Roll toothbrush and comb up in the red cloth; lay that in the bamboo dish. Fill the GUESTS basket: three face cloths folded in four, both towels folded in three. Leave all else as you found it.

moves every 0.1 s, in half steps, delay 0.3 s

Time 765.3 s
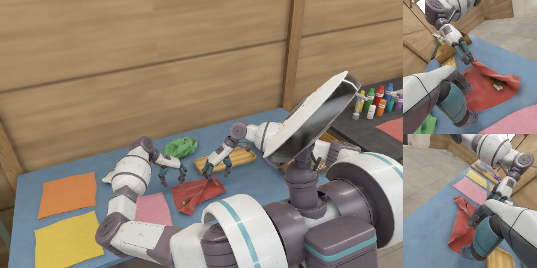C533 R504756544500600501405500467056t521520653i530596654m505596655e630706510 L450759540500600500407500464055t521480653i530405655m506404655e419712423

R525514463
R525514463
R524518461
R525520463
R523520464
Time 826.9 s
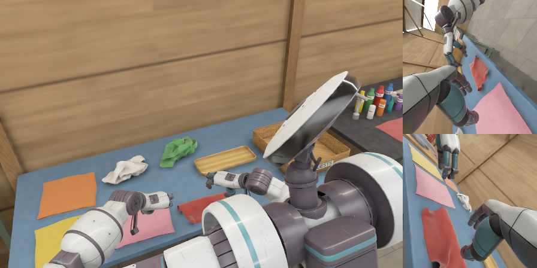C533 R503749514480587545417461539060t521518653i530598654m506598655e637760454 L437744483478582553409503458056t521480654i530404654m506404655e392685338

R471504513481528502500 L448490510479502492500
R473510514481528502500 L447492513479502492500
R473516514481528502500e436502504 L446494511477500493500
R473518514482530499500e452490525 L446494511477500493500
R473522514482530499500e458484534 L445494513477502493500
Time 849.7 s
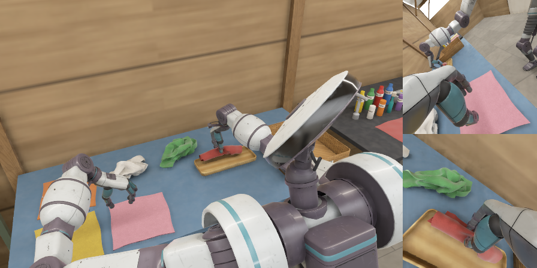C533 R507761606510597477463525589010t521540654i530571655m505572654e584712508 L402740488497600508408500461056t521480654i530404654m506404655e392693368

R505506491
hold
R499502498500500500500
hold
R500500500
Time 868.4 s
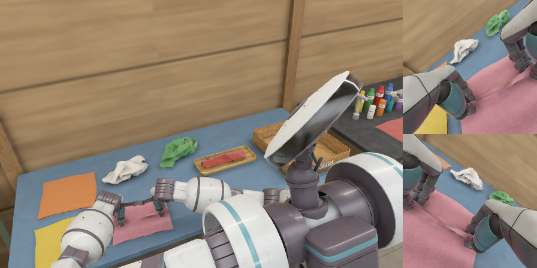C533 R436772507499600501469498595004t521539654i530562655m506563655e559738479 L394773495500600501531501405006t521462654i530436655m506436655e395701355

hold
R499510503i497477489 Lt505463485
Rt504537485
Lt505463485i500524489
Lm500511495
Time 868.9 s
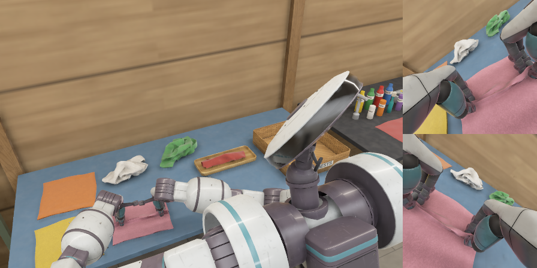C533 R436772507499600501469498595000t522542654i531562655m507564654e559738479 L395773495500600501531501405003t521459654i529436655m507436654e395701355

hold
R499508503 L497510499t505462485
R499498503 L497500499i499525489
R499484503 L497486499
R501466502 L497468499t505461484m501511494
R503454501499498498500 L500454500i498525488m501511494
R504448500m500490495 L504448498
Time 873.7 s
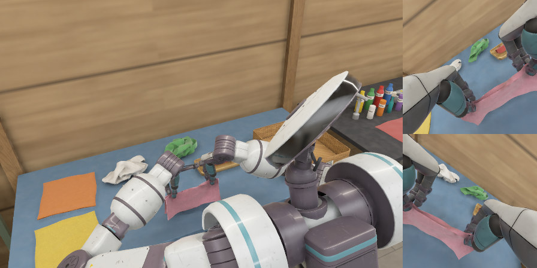C533 R495739519503600494461507592000t522543654i531562655m506562653e611725502 L454740502503600493539493408001t521459654i530436655m507438655e401710385

R498522510479500492500 L497524508481500491500
R495528513479500492500 L495526513481500491500
R491528519482500493500 L491526519481500491500
R488526527483500492500 L488526527482500493500
R488524532483500492500 L486524532482500495500
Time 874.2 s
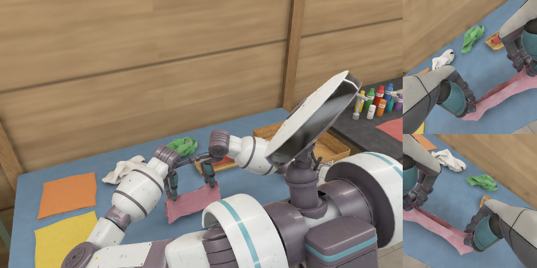C533 R494744520511596475462527588000t522543654i531562655m506562653e607725502 L454746503511596475537473411002t521459654i530437655m507438654e404711393

R487520534486500493500 L484520533485500496500
R487518534487500495500 L486520532489500494500
R486520532489500496500 L486520532489500496500
R485522531492500497500 L486522532489500496500
R488522532492500497500 L488524532489500496500
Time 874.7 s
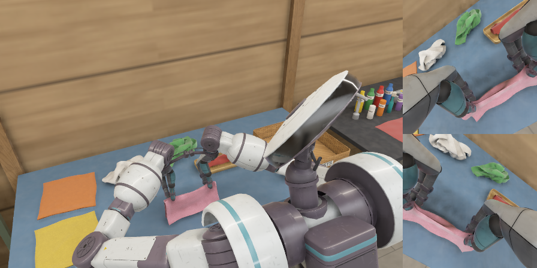C533 R491751527518590459465545582000t522543654i531562655m506562653e599724503 L451752509517590459535455417001t521459655i530437655m507438654e409712404

R488524532489500496500 L486524532492500497500
R488526532492500497500 L486524532492500497500
R487526530494500496500 L487526530492500497500
R487524530494500496500 L486524528495500498500
R489522529495500498500 L489524529495500498500
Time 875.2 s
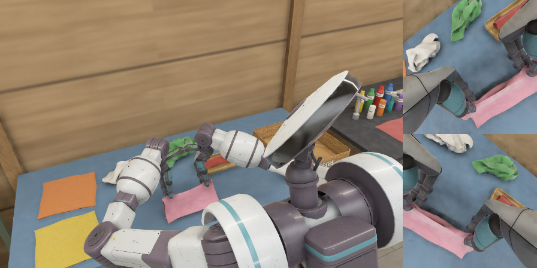C533 R488757535522584450467555577000t522543654i531562655m506562653e590721503 L448758518521584450532446423001t521460655i530437655m507438654e414712414

R490522526496500500500 L488522527495500498500
R491522524497500499500e483488505 L491522524
R493516518e489484509 L492516517498500501500
R494510511500500500500e494486507 L494512511
R498504505e497492503
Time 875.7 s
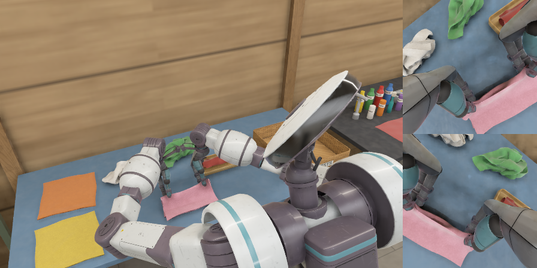C533 R484763543524579444468561573000t522542654i531562655m506562653e582719504 L444764526524579444530439427001t521460655i530438655m507438654e420712423

Re501498502
L500500500500500500500
hold
hold
R499500503t504537485i497477489 L499500503503500501500i498524489
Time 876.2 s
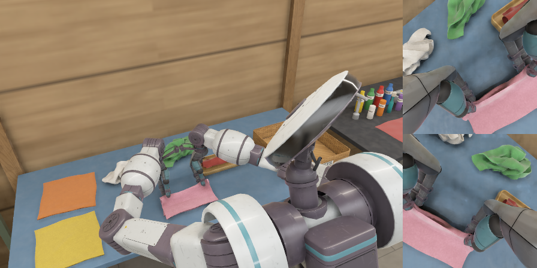C533 R483766546525579444469562572000t522542654i531562655m506562653e580716505 L443767528524579443531439427001t521460655i530438655m507438654e422712426

R496498506503500501500t502526490i498488494m501499498 L497498503t503471489i499513494m499502497
R496498506505500502500t500504497i499508499m500513501 L495496504503500501500t501493496i500493499m499487500
R498498505505502502500t500489500i499520501m500517501 L496496506505500502500t500508499i499480501m499480501
R498500505t500485500i499522500m500517501 L496498506505500502500t500512499i500479500m500484500
R496498506503500503500t500484501i499520499m500515501 L496498506503500503500t500515500i500479499m500485500
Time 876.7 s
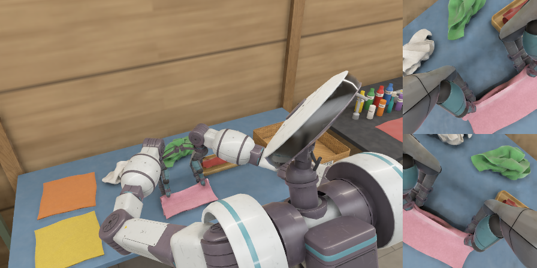C533 R483766546524579444469561573000t522543654i530562655m506562653e580716505 L443767529524580444531439427002t521460655i530438655m507438654e422712426

R496498506505500502500t500493500i500508499m500508501 L496498506503500503500t500507500i500492499m500492500
R498498505t500499500i500501500 L497498503504500500500t500501500i500498500m500496501
R496498502503500501500
L500500500i500502500
hold
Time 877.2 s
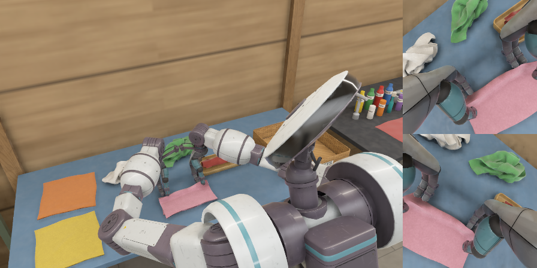C533 R482765548522582448468557576037t521529653i529588654m506585654e581716506 L442766531522582447532443424038t521471653i530412654m506414654e421712426

hold
hold
R500494504503500503500 L495494504506500504500
R498486510511500504500 L491486510511500506500e486490489
R497476512517500508500 L490476511517500508500
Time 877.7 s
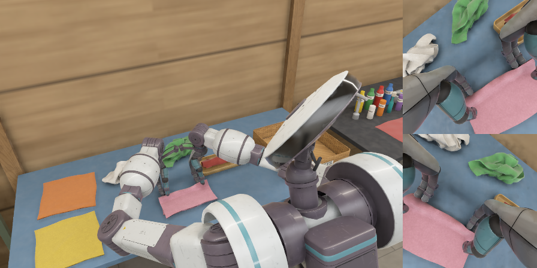C533 R482765549522583449468556576036t521530653i530586655m506586655e581716506 L442766531522583448532444424035t521470653i530414654m506414655e421712425

R497470512520500511500 L491468510522500510500
R499468507524500509500 L495466502525500511500
R500464500526500510500 L499462498526500510500
R500464496525500511500 L500464496524500509500
R502468495519500509500 L502468495521500508500
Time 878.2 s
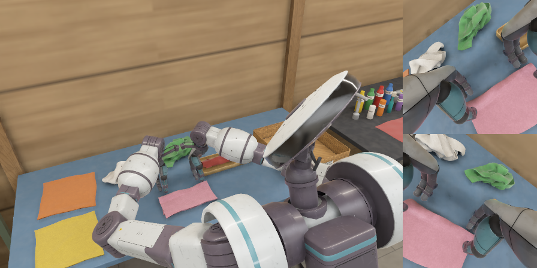C533 R481761552517589458465545582036t521530653i530586655m506586655e585716506 L439762534517590459535455418035t521470653i530414654m506414655e417711421

R503476497514500507500 L503474497516500506500
R502484499511500504500 L501482497511500504500
R500492500505500502500 L500492500505500502500
hold
R500500500500500500500
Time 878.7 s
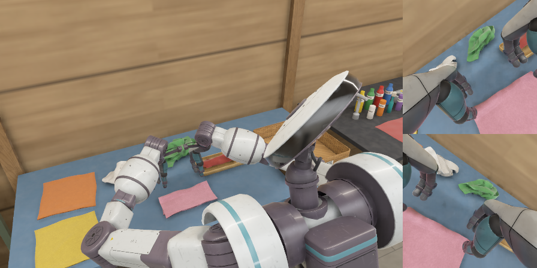C533 R481752552509597478462524589036t521530653i530586655m506586655e594717507 L439753534509597479538477410035t521470653i530414654m506414655e412711412

hold
R500500500500498500500t500499500i500501500m500501500 L499500498t500502500i500498500m500498500
R499498498501492502500t500495500i500505500m500505500 L490496491501500502500t500506500i500494500m500495500
R498498495502486504500t500492500i500508500m500508500e515496504 L478492485503500501500t500509500i500491500m500491500
R497496488502478505500t500489500i500510500m500510500 L469486479504500500500t500511500i500490500m500490500
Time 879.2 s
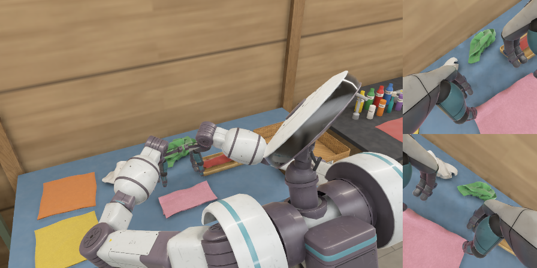C533 R481751552508598481462521590036t521530653i530586655m506586655e595717507 L439752534508598481538479410035t521470653i530414654m506414655e411711411

R498494486503472507500t500489500i500511500m500511500 L463484475504500500500i500493500
R498496486503470507500t500490500i500510500m500510500 L461484471505500502500e474484461
R496498486501468508500 L458484470
R496498486501468508500 L456484469503500503500
R496498486501468508500 L458484470505500502500
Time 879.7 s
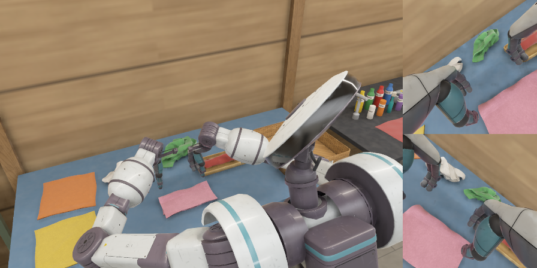C533 R480750550507598484447517583057t521519653i530597655m506597655e599717507 L433750530507598484538482409057t521481653i530403654m506403655e407710404

R495500485501468506500 L460486469505500502500
R495500485502468505500 L460486468
R494500487502468505500 L458486470503500501500
R494500487501468506500 L458488470504500500500
R495500485501468506500e510492502 L460490469505500502500
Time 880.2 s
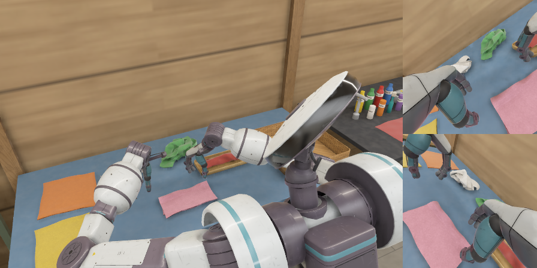C533 R479750546505599488423512563070t521513653i530603655m506603655e605718507 L421745522504599488539488409060t521482653i530402654m506402655e401706393

R495500485502468505500 L462490469
R494500485502468504500 L462488469503500501500
R493506484502466504500 L462492469503500501500
R491508484502466504500 L460492469505500502500e485478456
R493510484502468504500 L462490469
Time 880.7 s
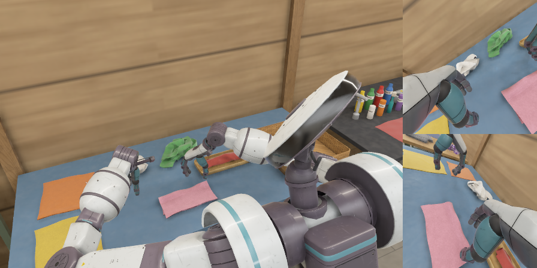C533 R477749542503600493407506537070t521513653i530603655m506603655e607716507 L410742514503600492539492408060t521482653i530402654m506402655e397702381

R493510484502468504500 L464492468503500501500
R491512484502468504500 L462492469503500501500
R491516484501468502500 L464494468503500501500
R490518482501466502500 L465492470503500501500
R490518482501466502500 L465492470503500501500
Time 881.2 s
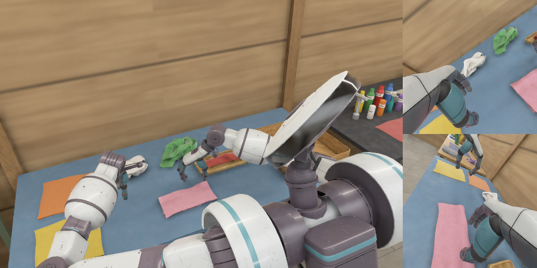C533 R475751538502600497400502506070t521513653i530603655m506603655e606717507 L399739505502600496539495408060t521482653i530402654m506402655e393697369

R490520482501468502500 L465496470503500501500
R492518486503470501500 L467496471503500501500
R492516486503474501500 L473496473503500501500
R493512488500480500500 L480496480
R497510493500486500500 L485498487
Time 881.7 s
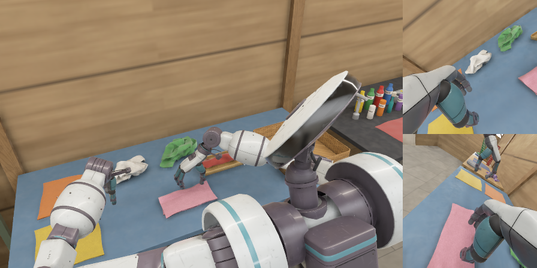C533 R472756533501600499403500474070t521513653i530603655m506603655e601718507 L390738497500600498539498408060t521482653i530402654m506402655e392691358

R499506498500492500500 L492500492
hold
L500500500
hold
hold
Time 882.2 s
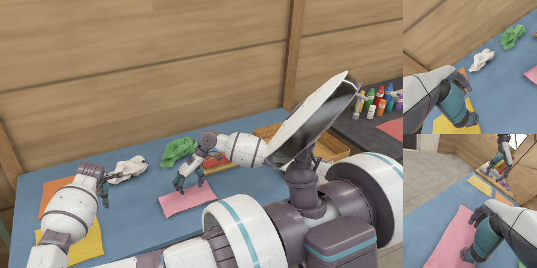C533 R471760531500600500409500458070t521513653i530603655m506603655e597718506 L384737492500600500539500408060t521482653i530402654m506402655e391688352

R500506500
R500512500
R500518500
R500520500
R499524498e503504497
R497524499
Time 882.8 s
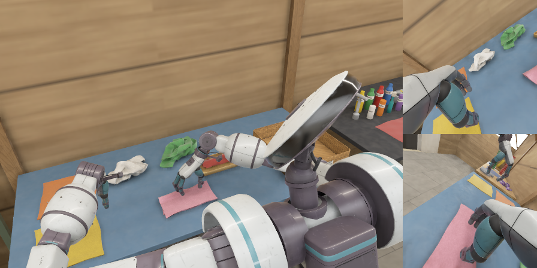C533 R471761531500600500409500458070t521513653i530603655m506603655e597719506 L384737492500600499539500408060t521482653i530402654m506402655e391688352

R500522500
R500520500501500502500
R500514500
R500510500
hold
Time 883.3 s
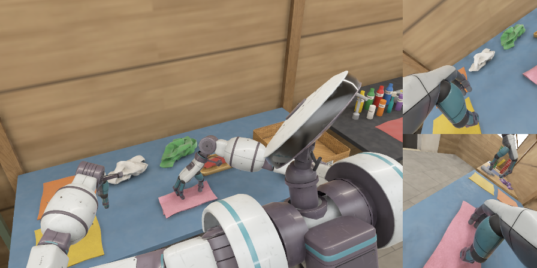C533 R471768531500600500409500458070t521513653i530603655m506603655e596720505 L384737492500600499539499408060t521482653i530402654m506402655e391688352

hold
hold
R500502500
R500506500
R500510500
R500512500
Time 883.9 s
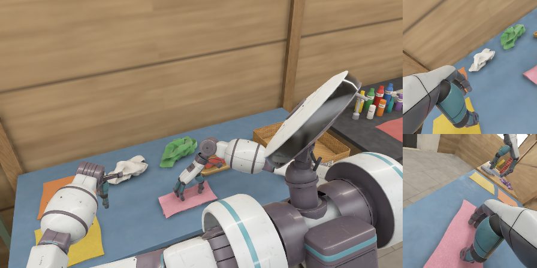C533 R471769531500600500409500458070t521513653i530603655m506603655e597721504 L384737492500600499539500408060t521482653i530402654m506402655e391688352

R500512500
R500514500
hold
hold
R501512502499500498500
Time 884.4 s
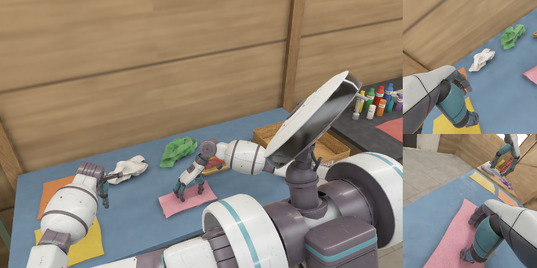C533 R470771531499600500409499458070t521513653i530603655m506603654e597722504 L384737492500600500539500408060t521482653i530402654m506402655e391688352

hold
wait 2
Rt500506500i500497500m500497500
Rt500507500i500495500m500495500
hold
Rt500505500i500495500m500495500
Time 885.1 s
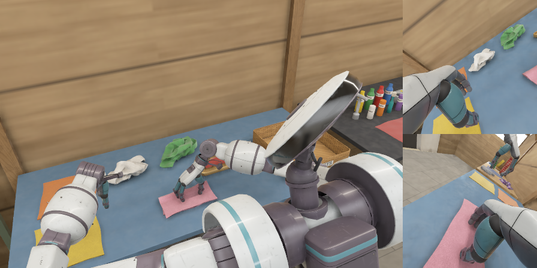C533 R470771531499600500409499458070t521513653i530603655m506603654e596722504 L385737491500600500539500408060t521482653i530402654m506402655e391688352

Rt500504500i500495500m500495500
Rt500504500i500495500m500495500
R502512499t500504500i500495500m500495500
Rt500504500i500495500m500495500
Rt500504500i500495500m500495500
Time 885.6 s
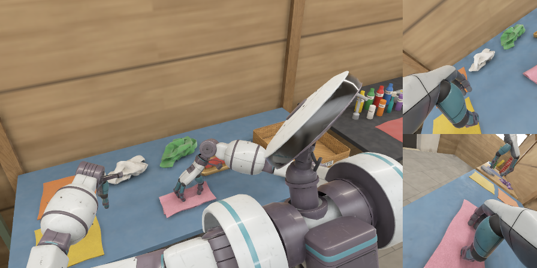C533 R470771531499600500409499458060t521517653i530598655m506597654e596722504 L384737491500600500539500408060t521482653i530402654m506402655e391688352

Rt501505500i500495500m500495500
Ri500495500m500496500
Rt501505500i500495500m500496500
Rt500505500i500494500m500496500
Rt500505500i500494500m500496500
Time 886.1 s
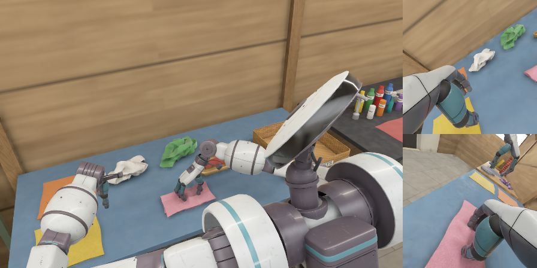C533 R470771531499600500409499458051t521520653i530593655m506591654e596722504 L384737492500600500539500408060t521482653i530402654m506402655e391688352

Rt500505500i500494500m500496501
Rt500506500i500494500m500496501
R503512501t500506500i500494500m500495500
Rt501506500i500493500m500495500
Rt501506500i500493500m500495500
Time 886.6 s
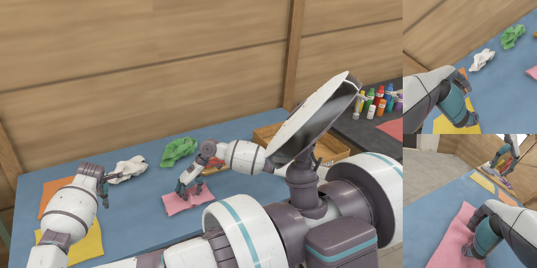C533 R470771530499600500409499458042t521524654i529587655m506586655e596722504 L384737492500600500539500408060t521482653i530402654m506402655e391688352

Rt501507499i500493499m500495500
Rt500507499i500493499m500495500
Rt500506500i500493500m500495500
Rt500505500m500495500
Rt500505500i500494500m500495500
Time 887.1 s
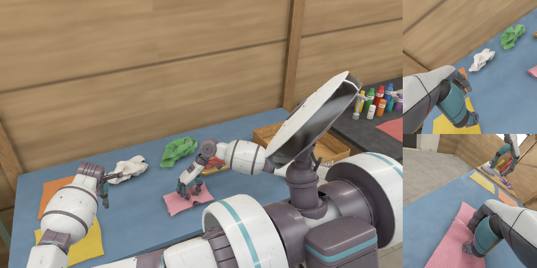C533 R470771531499600500409499458027t521530653i529578655m506578654e596722504 L384737492500600500539500408060t521482653i530402654m506402655e391688352

Rt500507499i500492499m500495500
Ri500492499m500495500
Rt500504499i500498499m500495500
Rt500502500m500495500
Rm500495500
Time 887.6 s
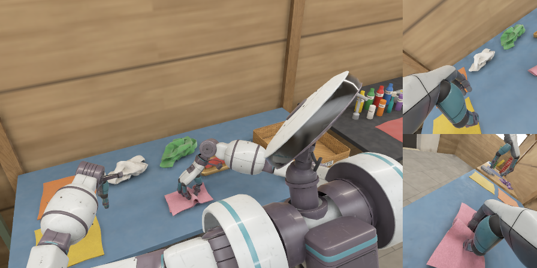C533 R470771531499600500409499458015t521535654i529570655m506571654e596722504 L384737492500600500539500408060t521482653i530402654m506402655e391688352

Rm500497500
Rt501515497i500492498m500496498
R503512501t503528491i500483494m501492495
Rt504537486i499477490m501488493
hold
Rm500489495
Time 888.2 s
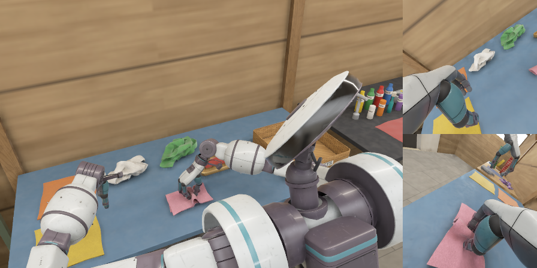C533 R470771530499600500409499458012t521536654i529569654m506567655e596722504 L384737491500600500539500408060t521482653i530402654m506402655e391688352

hold
Rt506533487i504479491m501489495
hold
R501500502
R501492502t506534487i504479491m501489495
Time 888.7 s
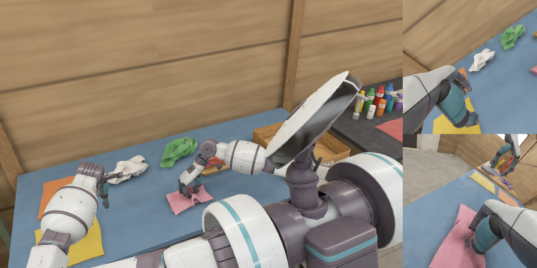C533 R470771530499600500409500458004t520541653i525566653m505565653e596722504 L384737492500600500539500408060t521482653i530402654m506402655e391688352

R501482502
R501464502500502500500i504478491
R503450501500504500500m501488495
R503444501499504498500t505535486
R505444502499506498500t505536486i503478490
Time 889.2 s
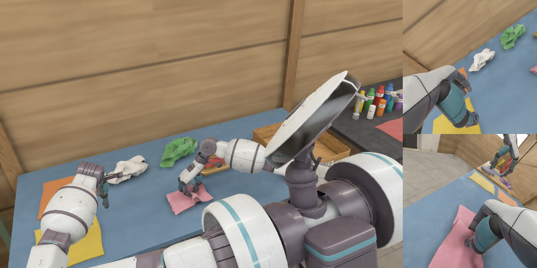C533 R471768531500600500409500458004t520541653i525566654m506564654e597722504 L384737492500600499539499408060t521482653i530402654m506402655e391688352

R511444504500510500500m500488494
R515446504500514500500i502478490
R521448504498518501500t504537486
R526450504497524499500i499478490m502488494e540482511
R531456506499528498500t505537485
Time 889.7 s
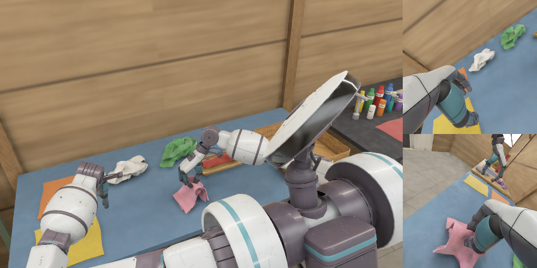C533 R472753531500600500407500464003t521540653i530564654m505563655e599717507 L384737492500600500539500408060t521482653i530402654m506402655e391688352

R533458505500528500500t505538485i499477490m503487494
R533466505500528500500
R534470507500528500500
R536476506500528500500i498478490m500486493
R536480508500530500500
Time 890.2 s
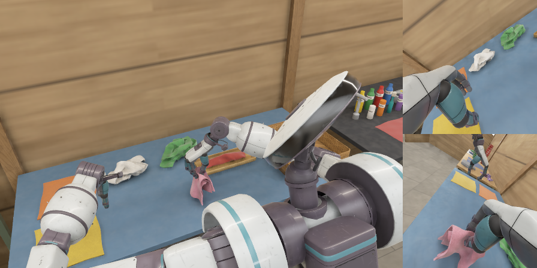C533 R480740533500600500401500488003t520540654i530562654m506563655e610713510 L384737492500600500539500408060t521482653i530402654m506402655e391688352

R536484508500530500500
R538486507500528500500t506540484
R539488509499528498500
R539488509499530498500
R538490507500530500500
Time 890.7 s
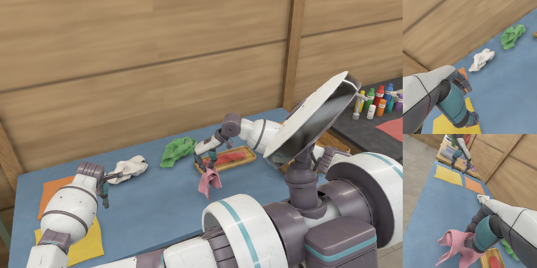C533 R490734535500600500401500515003t519539654i529561654m508563656e621712509 L384737492500600500539500408060t521482653i530402654m506402655e391688352

R539492509500528500500
R540490511501528497500t508541484
R541490508501530497500i499479490
R541494508500530500500
R542494510500528500500e532494493
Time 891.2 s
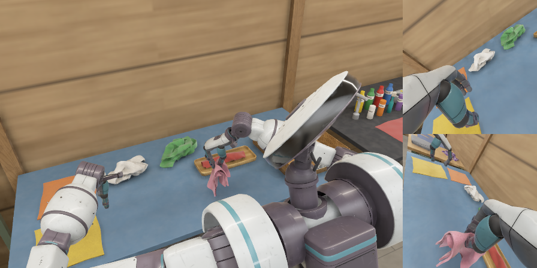C533 R501731537499600499409500542003t517539654i529560654m508563656e631712507 L384737492500600500539500408060t521482653i530402654m506402655e391688352

R542492512499528498500e530490493
R542494512501530497500e525494493
R544498511501530497500
R542498510499528498500
R540496511500526500500
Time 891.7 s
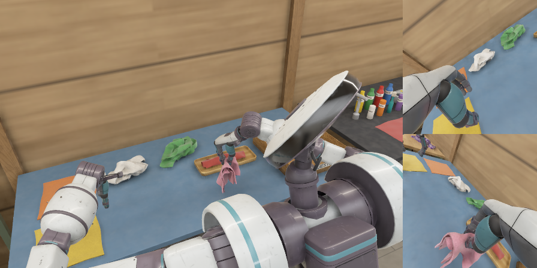C533 R513729540500600499424500565002t516538654i531559654m508564656e640710504 L384737492500600500539500408060t521482653i530402654m506402655e391688352

R537498510502524499500
R527500508501518497500
R518500505499512498500
R510500502
hold
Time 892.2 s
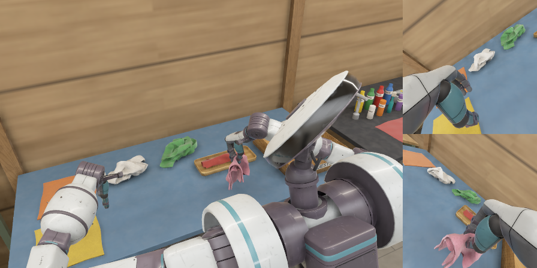C533 R524728543500600500443500582002t515539654i531558653m508564656e647710502 L384737492500600500539500408060t521482653i530402654m506402655e391688352

R500500500
hold
R500500500500502500500
hold
hold
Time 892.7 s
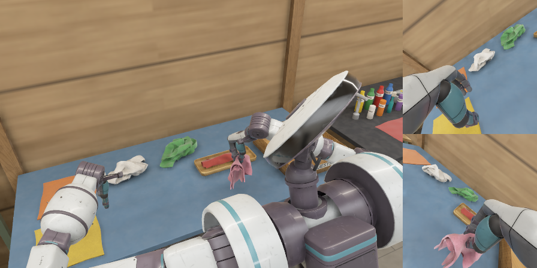C533 R525728543500600500445500584002t515539654i531558653m508564656e648710501 L384737492500600499539500408060t521482653i530402654m506402655e391688352

hold
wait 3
R514500496500502500500
R528498490500504500500
R541498484500508500500
R550496485500510500500
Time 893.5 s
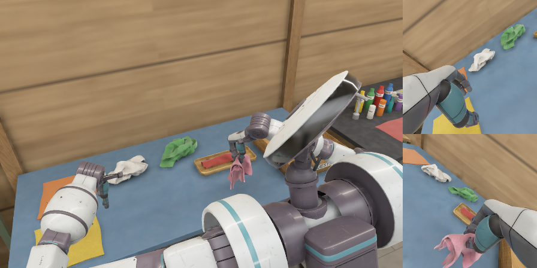C533 R526728543500600500446500584002t515539654i531558653m508564656e648710501 L384737492500600499539500408060t521482653i530402654m506402655e391688352

R556496482500510500500
R558498483499508498500e556480478
R559498485499508498500t511541484e556476478
R560498487500510500500e557478475
R560500487500508500500
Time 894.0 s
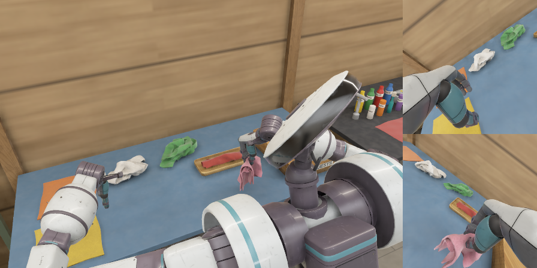C533 R538728539500600500453500588002t514539654i531558653m508564656e658709497 L384737492500600500539500408060t521482653i530402654m506402655e391688352

R559498489499506498500
R560498491497506499500
R560500493497506499500
R562500497500504500500
R562500497500502500500
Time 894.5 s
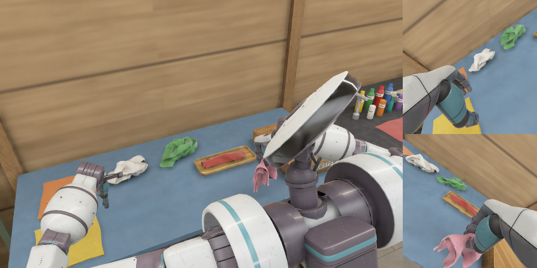C533 R555727536500600500459500591002t514539654i530558653m508564656e674702489 L384737492500600500539500408060t521482653i530402654m506402655e391688352

R561500499
R562500501
R562502501497502499500
R561504504
R561506504497500499500
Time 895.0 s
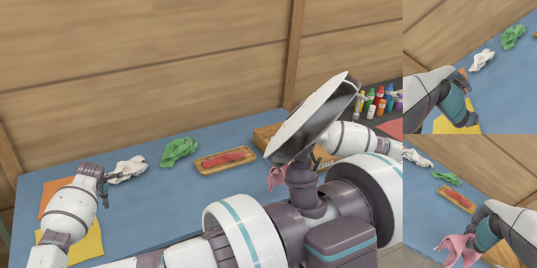C533 R572727535500600500461500592002t514539654i530558653m508564656e691691479 L384737492500600500539500408060t521482653i530402654m506402655e391688352

R562506506497500499500
R560506508496500500500
R559508511
R558508514497502499500
R559510515495502498500
